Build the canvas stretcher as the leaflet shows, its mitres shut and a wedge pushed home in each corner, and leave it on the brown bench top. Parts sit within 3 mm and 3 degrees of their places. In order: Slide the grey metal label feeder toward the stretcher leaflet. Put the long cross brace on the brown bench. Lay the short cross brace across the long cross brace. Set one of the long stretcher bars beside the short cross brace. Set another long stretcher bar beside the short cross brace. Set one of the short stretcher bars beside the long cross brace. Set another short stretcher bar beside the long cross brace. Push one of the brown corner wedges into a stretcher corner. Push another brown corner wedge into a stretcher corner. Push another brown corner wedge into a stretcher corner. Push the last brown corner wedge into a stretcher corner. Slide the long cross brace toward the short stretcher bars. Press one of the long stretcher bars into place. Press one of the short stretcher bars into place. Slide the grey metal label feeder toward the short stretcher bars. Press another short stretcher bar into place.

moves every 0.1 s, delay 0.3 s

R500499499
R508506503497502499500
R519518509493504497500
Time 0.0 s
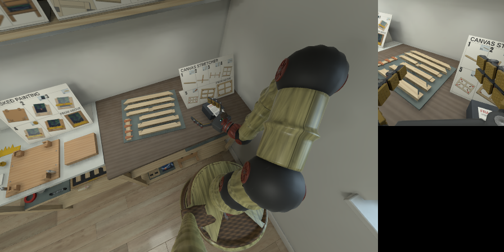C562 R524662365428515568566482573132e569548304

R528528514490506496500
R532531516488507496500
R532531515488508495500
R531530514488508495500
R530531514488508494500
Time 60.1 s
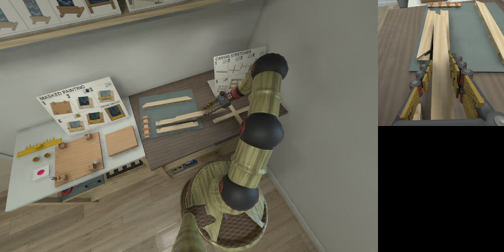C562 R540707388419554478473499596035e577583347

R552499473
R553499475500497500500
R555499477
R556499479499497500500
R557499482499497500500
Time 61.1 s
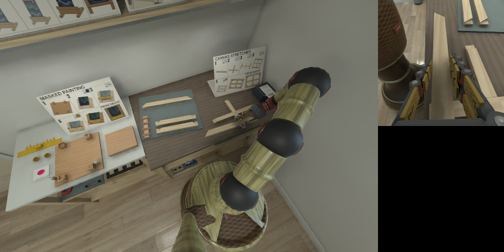C562 R594708366421554471466500594035e608586335

R540511500
R523519499
R508516499499499500500
hold
hold
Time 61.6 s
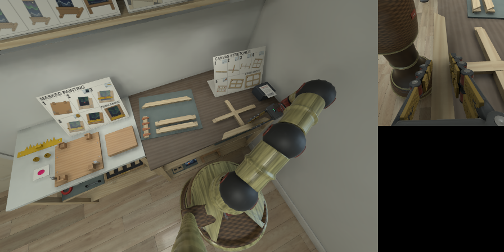C562 R618711365422554468462500593035e620597332

hold
hold
hold
hold
R499499500
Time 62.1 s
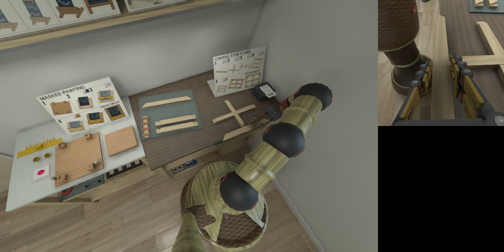C562 R620714365422554467461500592035e622602333

hold
hold
R499498499
hold
hold
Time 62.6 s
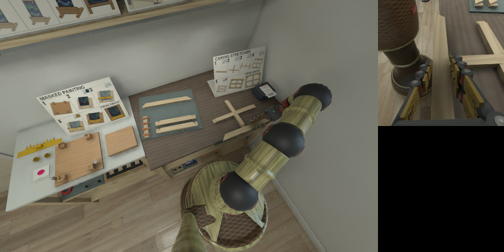C562 R620714365422554467461500592035e622602333

R499499498
R500500497501500499500
R501502497
R501502498
R500503498
R499503498
R499503498
R499503499
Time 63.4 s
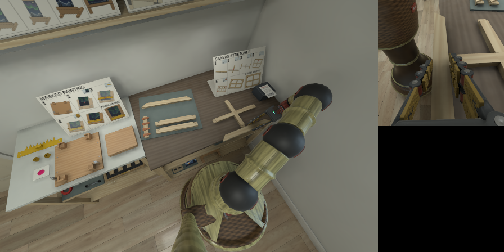C562 R620715365423555468461500592035e622602333

R499503499
R499503499
R499503498
hold
R499500499
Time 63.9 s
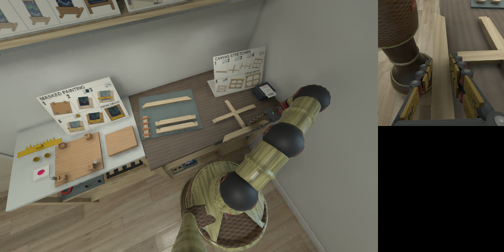C562 R620718364423555468461500592035e623604333

R499500499
R499500499
R499498499
hold
hold
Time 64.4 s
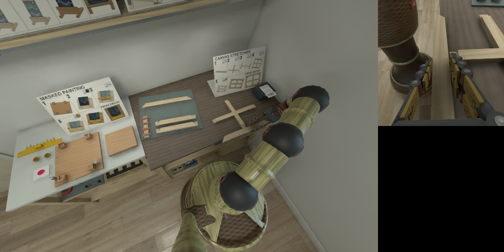C562 R620719364423555468461500592035e623605334

hold
hold
hold
hold
R500499499
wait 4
R499499501500500499500
R498499504
R496499507
R495499508
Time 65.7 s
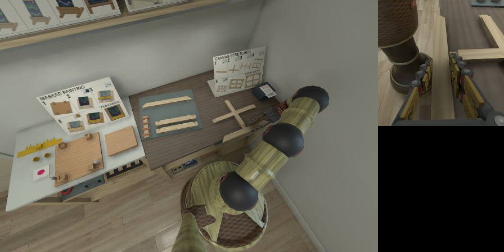C562 R620719365423554468461500592035e623606334

R495499508
R496499507
R497499505
R497499502500500500510
R498499500500500500508
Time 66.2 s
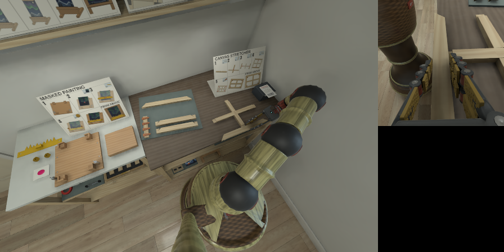C562 R619719368423555467461500592035e622607336

hold
hold
hold
hold
hold
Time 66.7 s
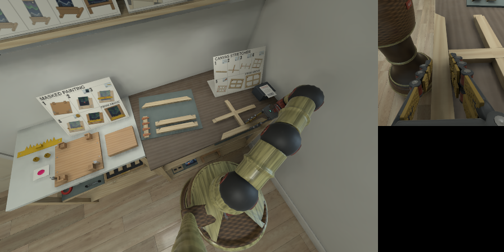C562 R618719370423555467461500592035e621607336

R499499499
hold
hold
R498479499
R495460501
R481458507501501499500
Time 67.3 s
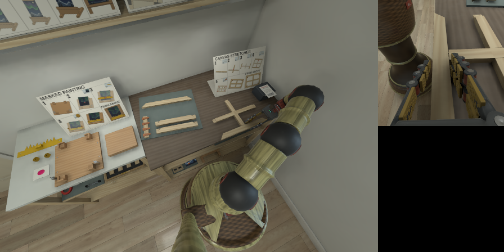C562 R618719370423555467461500592043e621608336

R462473512500502500503
R446487518
R439493523500502500500
R436497524500502500500
R436497523500503500500
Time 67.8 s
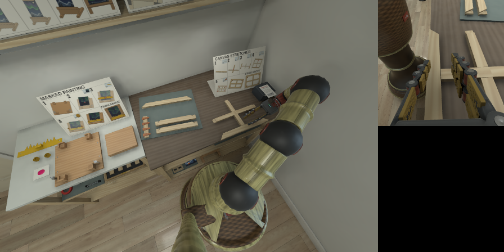C562 R608706374423555469463500593044e615595336

R436497523500503501500
R435497523500503501500
R435497524500503501500
R435498524501503500500
R435498523501503500500
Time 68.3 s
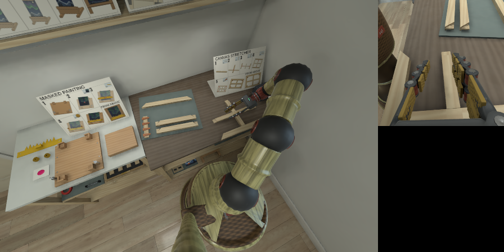C562 R577705385422555471465501594047e599589343

R435497523501503500500
R436497524500504501500
R436497524500504501500
R436498524
R435497524501503500500
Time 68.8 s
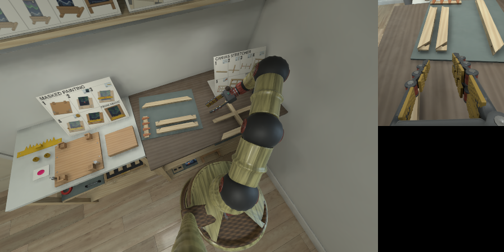C562 R545705397421555474469501595047e581587349

R435498524501504500500
R435497524
R436497524501503501500
R435497524501503501500
R436498524501504501500
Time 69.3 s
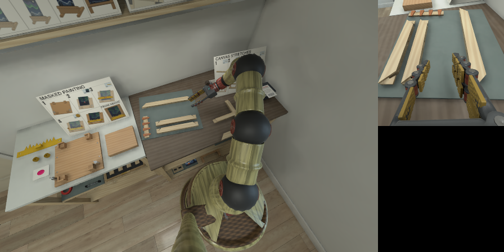C562 R513704409420555477474501596047e563588353

R439500523
R454509517501503500500
R471518511
R488516504
hold
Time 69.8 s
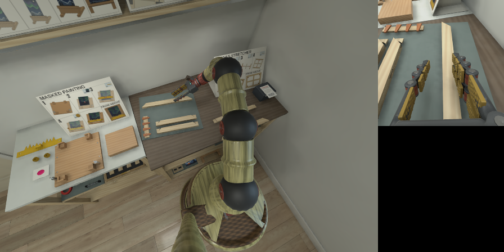C562 R482705421419555480477500597047e546594357

hold
hold
hold
hold
hold
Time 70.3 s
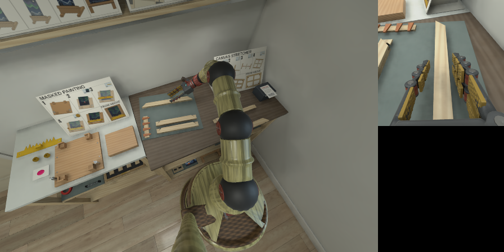C562 R477710423418555482478500598047e541599358

R502499500
hold
hold
hold
R501503499
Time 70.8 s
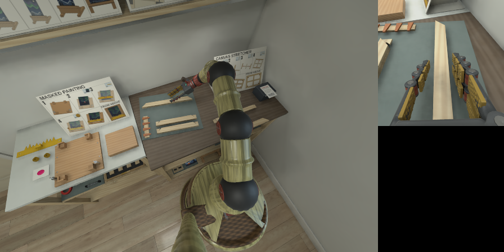C562 R477710423418555482478500598047e541599358

R501509499
R501513498
R501513499
R501509499
R501504499
hold
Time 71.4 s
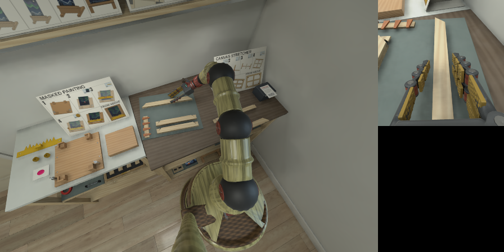C562 R477713423418555482478500598047e541602359

R501499498500500499500
R500499499500500499478
hold
hold
R501498499
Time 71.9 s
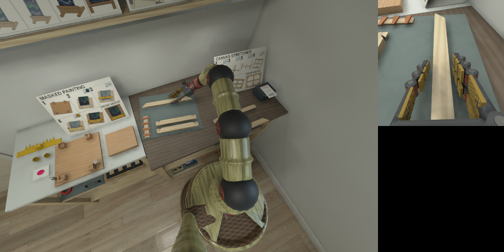C562 R477716423418555482478500598047e541604360

hold
hold
hold
hold
hold
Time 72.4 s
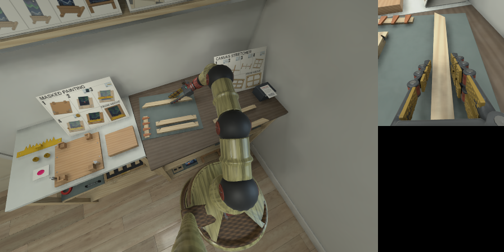C562 R477717423419555482478500598037e541604360

hold
hold
hold
R501497498
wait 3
R501478499
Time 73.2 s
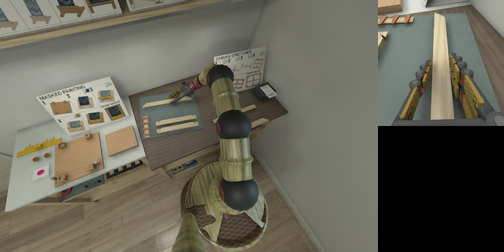C562 R477716423419555482478500598035e541604360

R502458499500501501500
R505441500501506500500
R508440498500511500500
R510438498500514500500
R511439499499514500500
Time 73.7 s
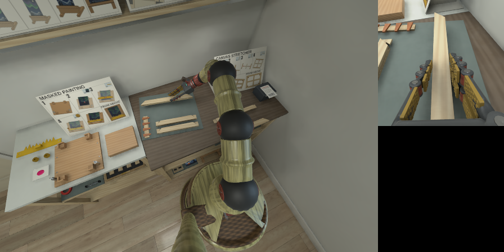C562 R478707423418555483480500598035e542598357

R512440499500514500500
R513440499500515500500
R515440498500516501500
R517440497499517501500
R519442497499519500500
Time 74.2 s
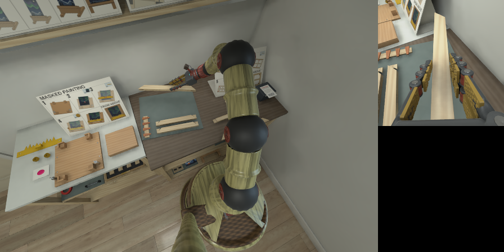C562 R483677423417556505505499600035e545570343

R520442497500520500500
R523443496500521500500
R526445495500522500500
R529447495499525500500
R532450495500527500500
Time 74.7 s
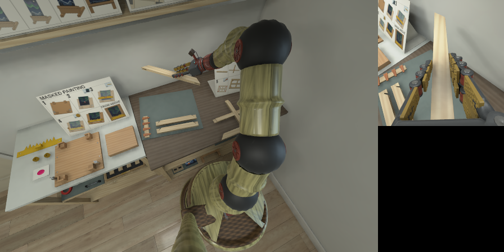C562 R492648422423555532538499593035e549546320

R536455495500529500500
R539461494500530499500
R541470495500531499500
R540478496500531500500
R537488497500528500500
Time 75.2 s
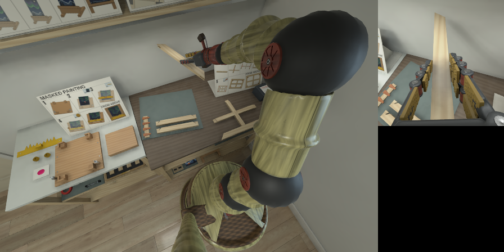C562 R507624421445555563575500566035e551530291

R533494497500525500500
R530500497500523499500
R528505497499521499500
R526508497499519500500
R525509498500519500500
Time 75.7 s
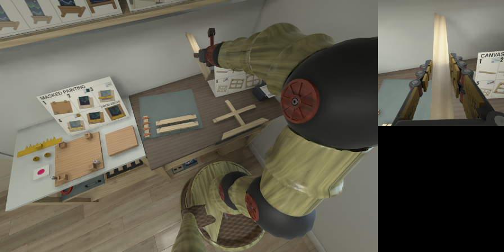C562 R526616419481555582597500523035e551527272

R529515499501522499500
R535524500501527499500e495528514
R538535501500531500500
R538542503500532500500
R535547504500531499500
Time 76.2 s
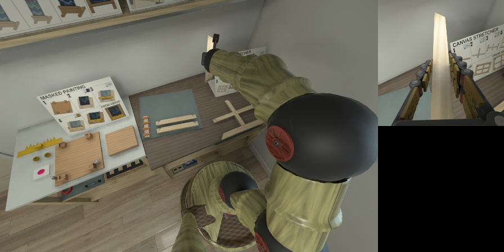C562 R539622418511555583599500486035e551540267

R532550504501529499500
R528552504501527499500
R526554504500525499500
R523555505500523499500
R521556506500522499500
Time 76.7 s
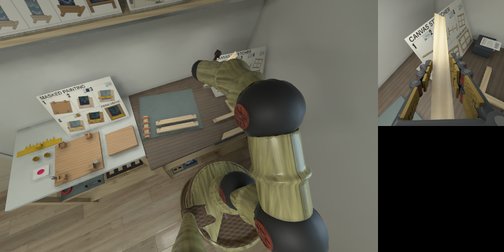C562 R557644420551555566578501438035e545551284

R518557507501519499500
R516558507501517500500
R514557507501512500500
R513557506500508500500
R511557506500504500500
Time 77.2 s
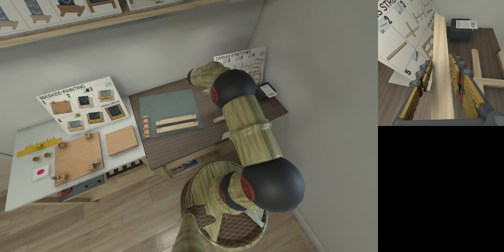C562 R567672423573555541549500413035e538568310

R510556506
R507552504
R504546502
R502531501
hold
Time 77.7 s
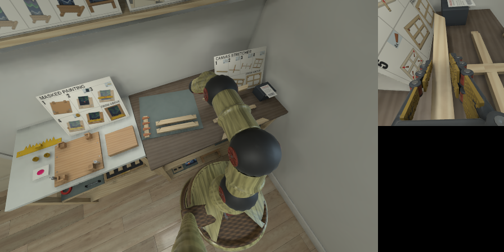C562 R573701426578555531538500407035e536589328

hold
hold
R500499499
hold
R500501501501500499500
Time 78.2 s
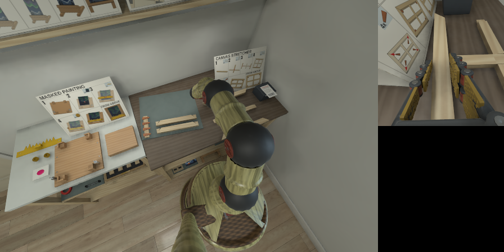C562 R574712426577555533539500408035e536598332

R500501502
R499502502
R499502502
R500503500
R501504499
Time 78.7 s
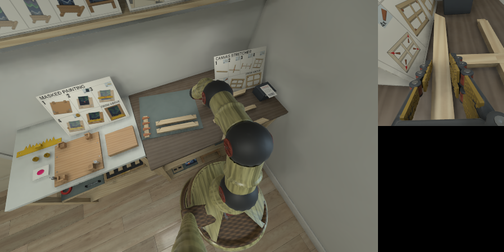C562 R573713427577554533539500408035e535599333

R501504499
R501504499500500499500
R501504499
R500503499
R500501499
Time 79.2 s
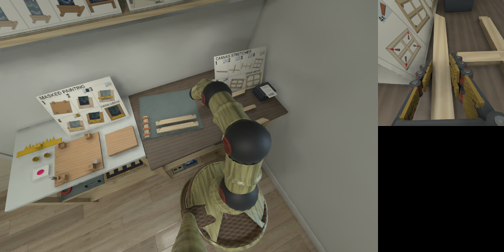C562 R573716428577554533539500408035e535601334

R500500499
R501501499
R501498499
hold
hold
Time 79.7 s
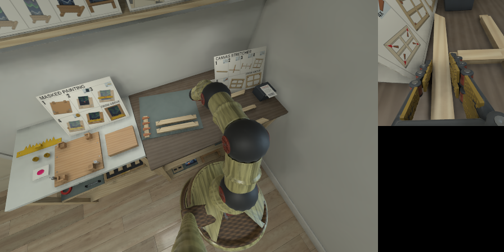C562 R573717428578553533539500408035e535603335

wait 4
R501499499
hold
hold
R500499499
R500499498
R501500496
R502500493
R503499491
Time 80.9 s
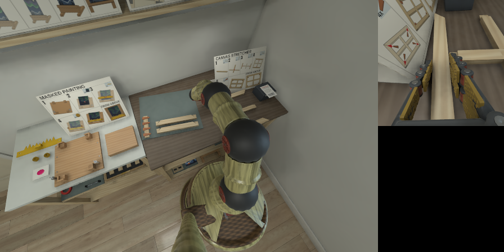C562 R573717428578553533539500408035e535603335

R504499490
R505499490
R505500491
R504499493
R503500495500500501510
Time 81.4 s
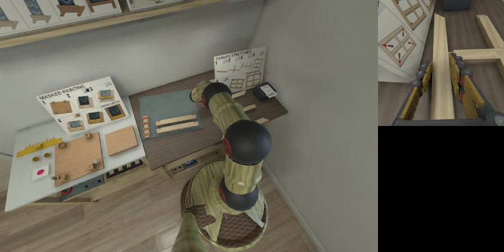C562 R574717425578553533539500408035e535602333

R502500497500500501508
hold
hold
hold
hold
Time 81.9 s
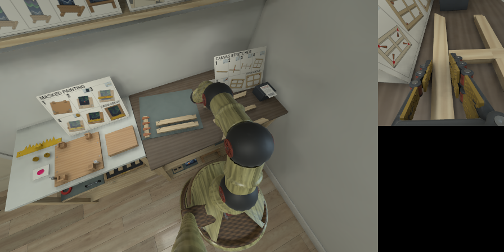C562 R575717423577554534539501408035e536601332

hold
hold
R500479499
R497462497
R484458490499501502500
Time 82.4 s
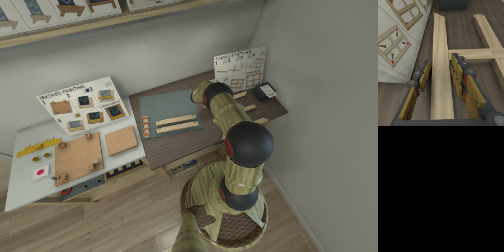C562 R575718423577554533539501408043e536601332

R469474479498502505503
R454487473497503507500
R446493469497503508500
R443497466496504509500
R444497466496504509500
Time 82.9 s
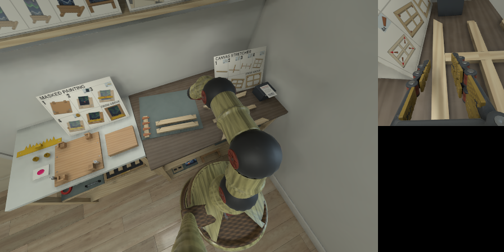C562 R567705418575558532538501408043e534590326

R444497466496504509500
R444497465496503509500e481491487
R444497466496503510500e481492485
R444497466496504510500e483494486
R444497466497504510500
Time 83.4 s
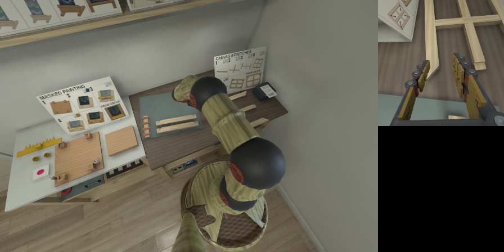C562 R539704401568569524533501406046e524581318

R443498466497504510500
R443498466497503510500
R444497466496503510500
R444498465496504510500
R444497465497504510500
